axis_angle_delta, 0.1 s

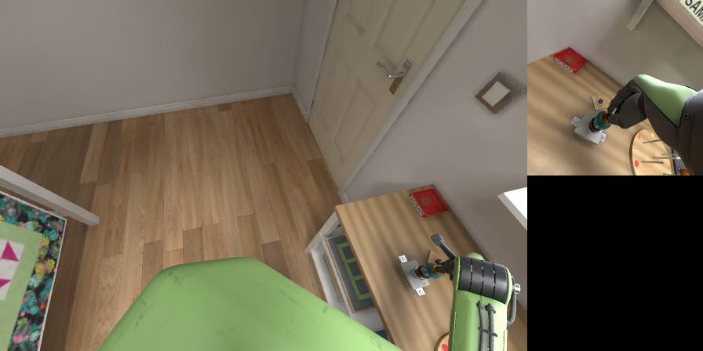R 426 -350 161, 0 0 -100, 71 -71 0, 2, tips 15 38 125, 24 55 126, 6 56 125, -10 40 66. Base. Camera 108 34 789, 44 26 -86, 51 -86 0

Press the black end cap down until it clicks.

position: 0.1 0.0 -0.2; rotation: -0.01 -0.89 0.46 3.3; index: 0.0 0.0 0.0; middle: 0.0 0.0 0.0; ring: 0.0 0.0 0.0
base: 0.0 0.0 0.0
